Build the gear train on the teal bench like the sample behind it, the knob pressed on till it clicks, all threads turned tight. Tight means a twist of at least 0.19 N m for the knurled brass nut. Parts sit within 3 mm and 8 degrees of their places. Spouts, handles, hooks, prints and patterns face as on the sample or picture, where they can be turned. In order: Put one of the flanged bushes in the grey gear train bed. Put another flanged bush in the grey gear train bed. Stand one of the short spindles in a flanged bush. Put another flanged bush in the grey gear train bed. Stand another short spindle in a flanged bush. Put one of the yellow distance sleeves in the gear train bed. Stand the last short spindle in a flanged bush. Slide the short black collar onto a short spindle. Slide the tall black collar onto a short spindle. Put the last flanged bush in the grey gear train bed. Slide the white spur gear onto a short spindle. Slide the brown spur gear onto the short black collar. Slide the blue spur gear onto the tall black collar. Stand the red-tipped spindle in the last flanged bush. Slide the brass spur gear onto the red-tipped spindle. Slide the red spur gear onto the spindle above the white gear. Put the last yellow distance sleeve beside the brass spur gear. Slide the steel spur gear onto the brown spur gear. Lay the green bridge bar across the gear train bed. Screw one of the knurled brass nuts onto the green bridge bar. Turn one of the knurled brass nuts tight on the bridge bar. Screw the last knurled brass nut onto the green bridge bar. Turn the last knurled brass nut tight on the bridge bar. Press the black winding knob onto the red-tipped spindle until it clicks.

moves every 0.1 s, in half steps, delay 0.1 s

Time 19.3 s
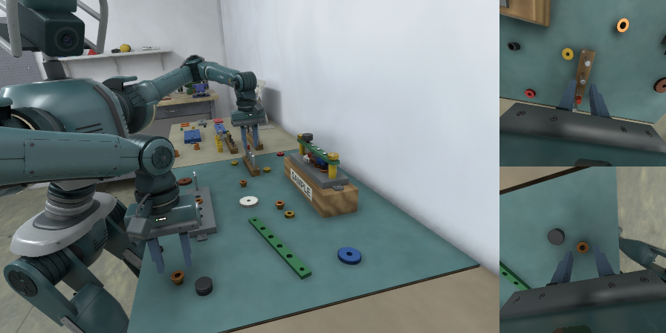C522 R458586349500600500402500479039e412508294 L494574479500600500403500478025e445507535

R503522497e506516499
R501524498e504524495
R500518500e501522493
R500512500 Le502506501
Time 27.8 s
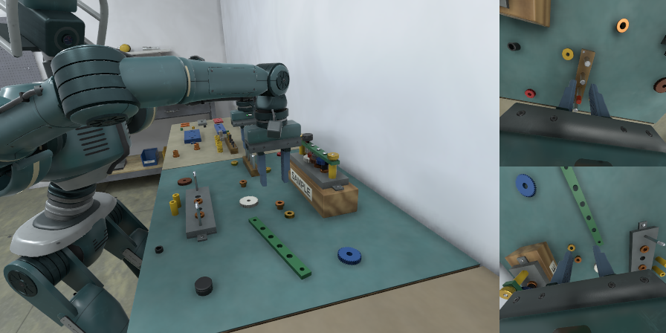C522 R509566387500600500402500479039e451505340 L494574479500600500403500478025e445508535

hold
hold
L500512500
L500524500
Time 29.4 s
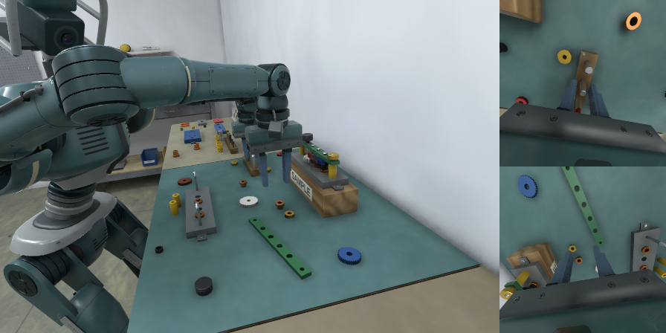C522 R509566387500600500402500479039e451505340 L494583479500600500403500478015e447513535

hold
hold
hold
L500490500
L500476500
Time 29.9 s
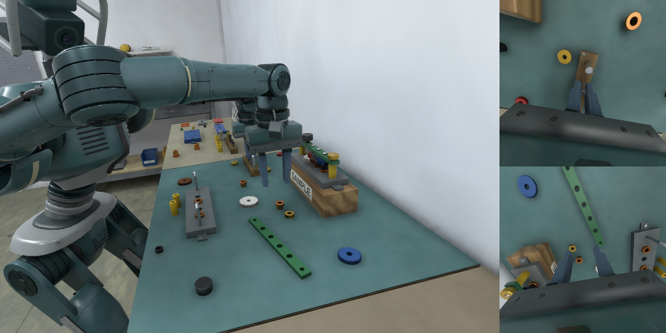C522 R509566387500600500402500479039e451505340 L494583479500600500403500478009e447513535

L495464493
L488460483
L476466457
L462474433
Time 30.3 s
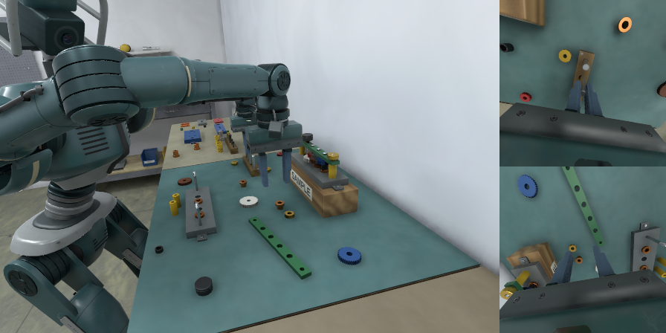C522 R509566387500600500402500479039e451505340 L492576476500600500403500478009e447510534

L452484417e530470463
L447490410
L447496410
L448498409
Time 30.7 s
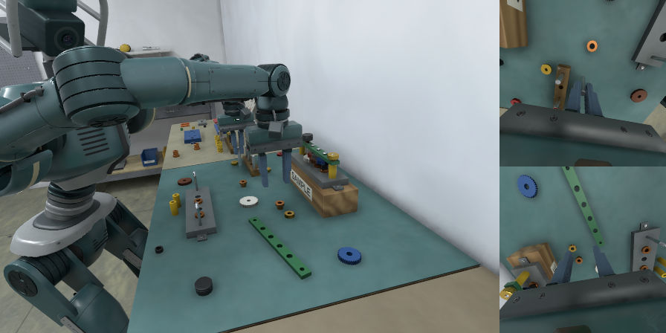C522 R509566387500600500402500479039e451505340 L481573459500600500403500478009e454504525

L448500409
L446500407e542470426
L445500409
L447500410
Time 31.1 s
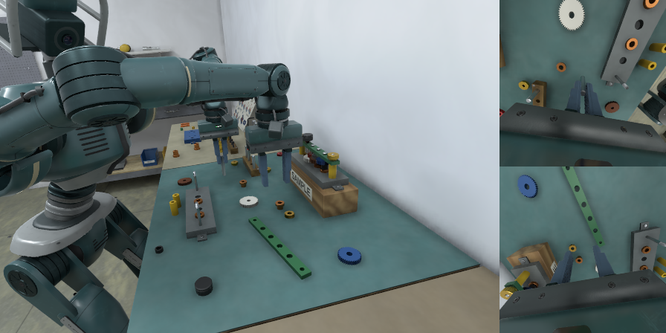C522 R509566387500600500402500479039e451505340 L470573439500600500403500478009e463499509

L448504412
L453506418
L463512434e518490424
L476518457
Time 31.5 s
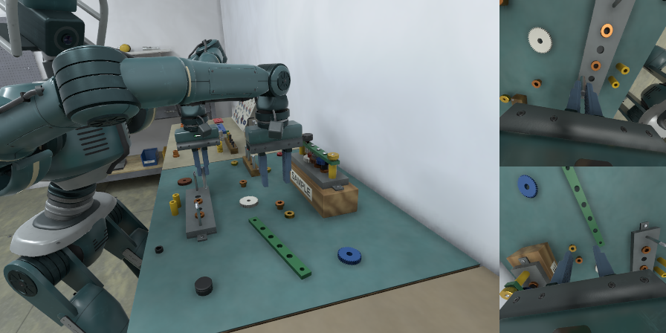C522 R509566387500600500402500479039e451505340 L459574421500600500402500478009e469496490

L488518480
hold
hold
hold
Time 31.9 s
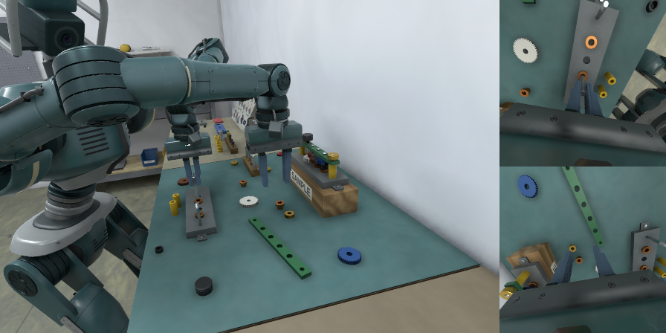C522 R509566387500600500402500479039e451505340 L456576417500600500403500478009e470496487

L500500500
hold
L500504500
L500508500
L500510500
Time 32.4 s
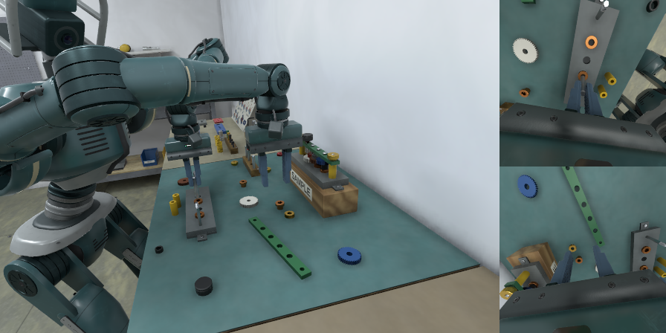C522 R509566387500600500402500479039e451505340 L456577417500600500403500478009e470497486

L500512500
L500512500
L500512500
L502512501
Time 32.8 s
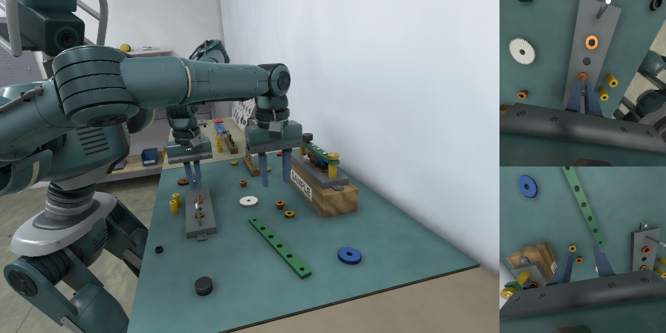C522 R509566387500600500402500479039e451505340 L456580417500600500402500478009e470498486

L502510501
L502510501
L500512500
L500512500
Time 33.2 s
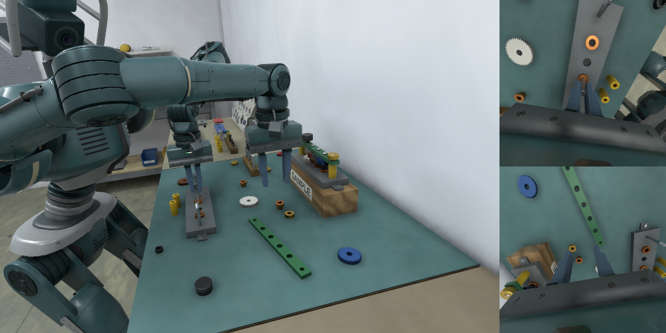C522 R509566387500600500402500479039e451505340 L456582417500600499403500478009e471499485

L500508500
hold
hold
L502500501500500500511
hold
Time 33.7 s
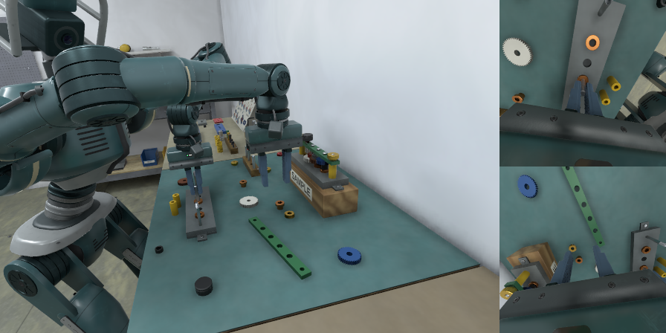C522 R509566387500600500402500479039e451505340 L456583417500600500403500478009e471500485

hold
hold
R502506507 L500492500
R502518523 L500472500
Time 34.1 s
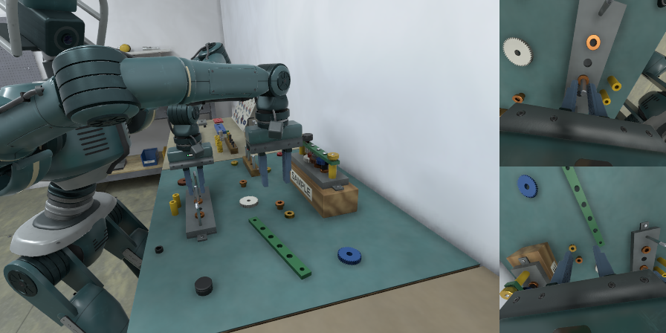C522 R509566388500600500402500479039e451505340 L456583417500600500403500478020e471500485

R504534542 L502452510
R508550563 L510442526
R509560572 L519448549500500500506
R509562572 L529462575
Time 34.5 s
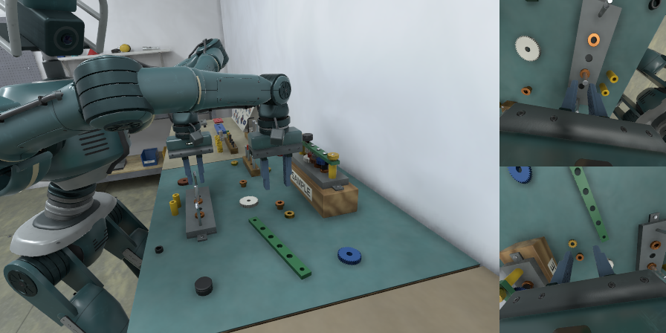C522 R511574398500600500402500479039e455511350 L458573421500600500403500478020e467496494

R509556556 L535476593e460504604
R507544536 L539486601e453512606
R503530518 L539492601e449522601
R501514506 L539498601
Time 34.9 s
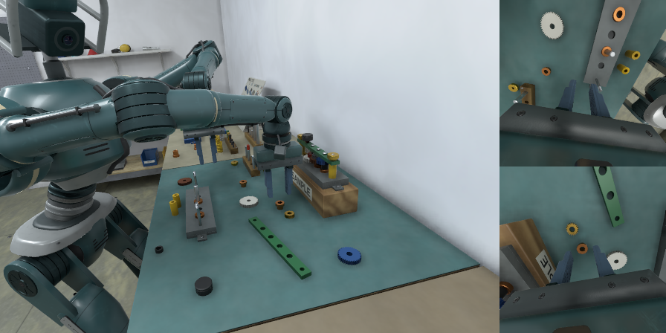C522 R512585408500600499402500479039e457517359 L466568441500600499403500478026e458498517

L540500600
L540500602
L540500600
L540500600e442530556
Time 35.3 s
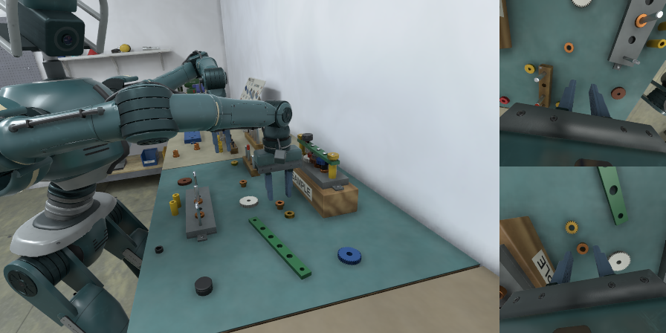C522 R512586408500600500402500479039e457518359 L474568462500600499403500478026e446507534

L540502600
L539504601
L540508600
L538512593
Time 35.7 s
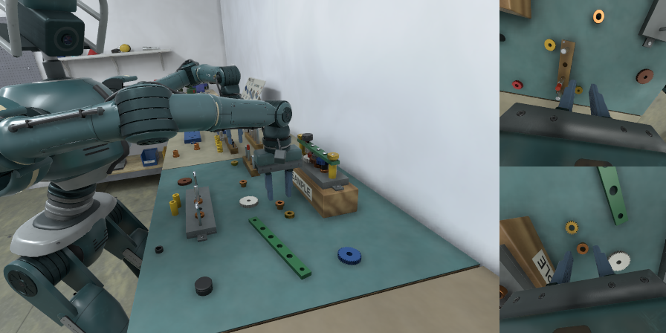C522 R512586408501600500402500479039e457518359 L483569483500600499403500478026e435514543

L531518576
L518524551501500498500
L510524523
L505512507
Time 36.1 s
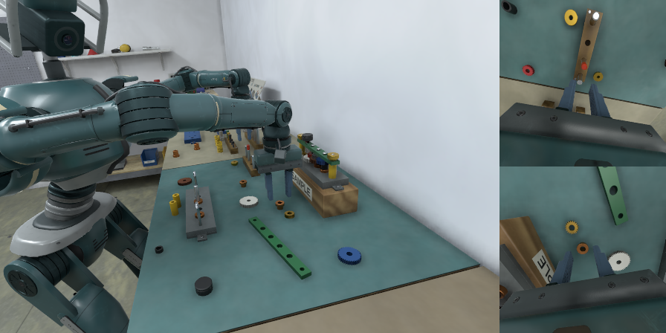C522 R512586408501600500402500479039e457518359 L489573497500600499403500478026e431518546

L502504501
hold
hold
R500512500
R500522500
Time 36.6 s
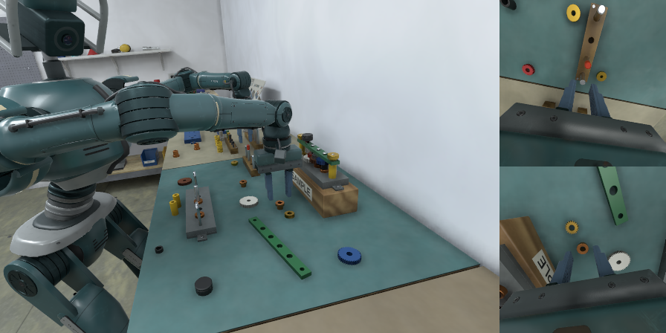C522 R512586408501600500402500479039e457518359 L489574498500600500403500478026e431518546

R500524500
R500518500
R500512500
R500508500
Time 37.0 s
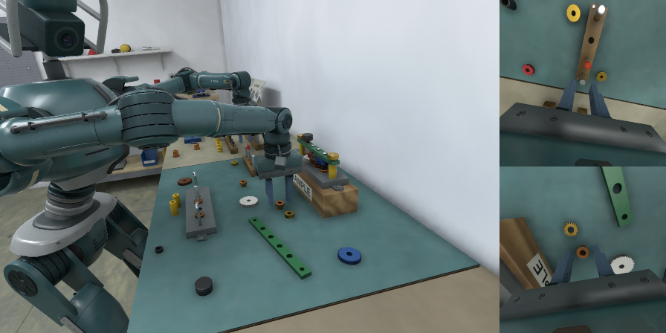C522 R512591408500600499402500479039e458520359 L489574498500600500403500478026e431518546

hold
hold
R502500501500500500461
hold
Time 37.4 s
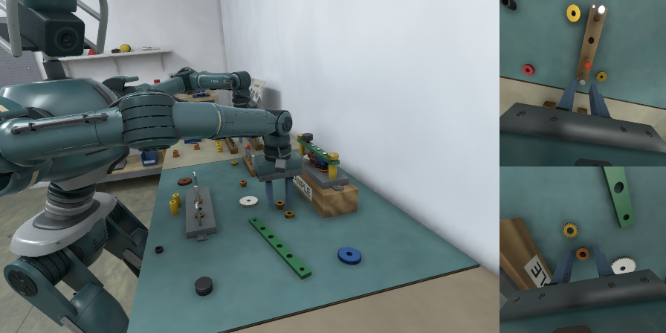C522 R512592408501600499402500479038e458521359 L489574498500600500403500478026e431518546

R500500500
hold
hold
hold
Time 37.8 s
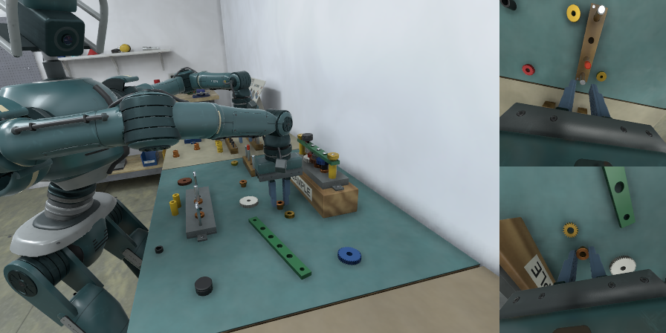C522 R512592408500600499402500478022e458521359 L489574498500600500403500478026e431518546

R498496499
R490484500
R477470500e495464483
R452462499e491450467
R427462498e486450450
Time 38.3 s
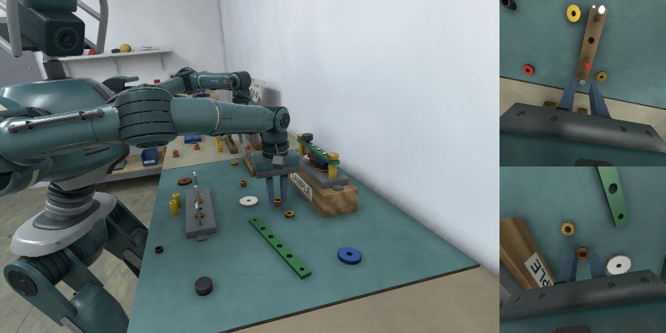C522 R509587408501600500402501479022e456514355 L489574498500600500403500478026e431518546

R411468495
R406470496
R403474496
R403478496
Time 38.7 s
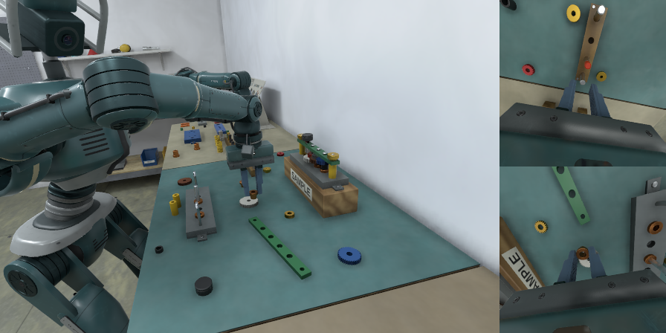C522 R490581408501600500402501479022e452505345 L489574498500600500403500478026e431519546

R403480496
R404482497e479462478
R410486497
R420492497
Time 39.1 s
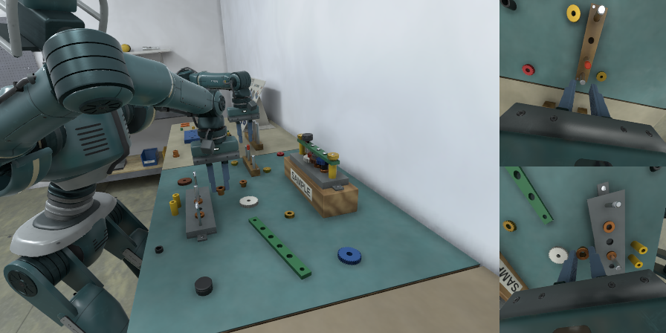C522 R470577408501600500402501479022e448497339 L489574498500600500403500478026e431519546

R443500497
R464508499
R484508500
hold
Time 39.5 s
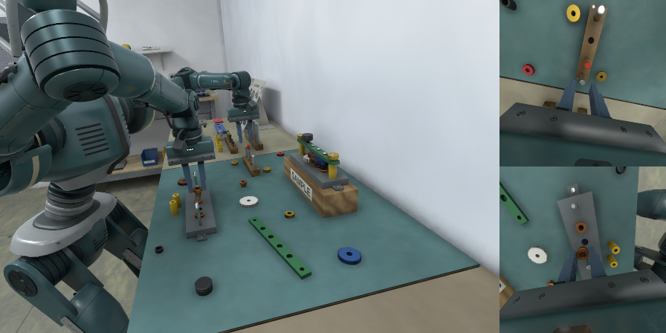C522 R459577408501600500402501479022e447496338 L489574498500600500403500478026e431519546

R500500500
hold
R500504500
R499522502
R499540502
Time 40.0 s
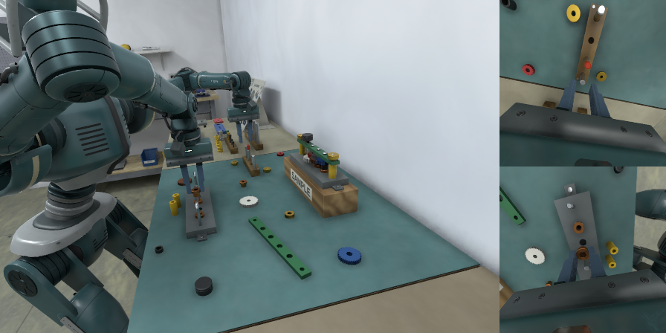C522 R459578408501600500402500479022e448497339 L489574498500600500403500478026e431519546

R500544500
R500536500
R500524500
R502516501
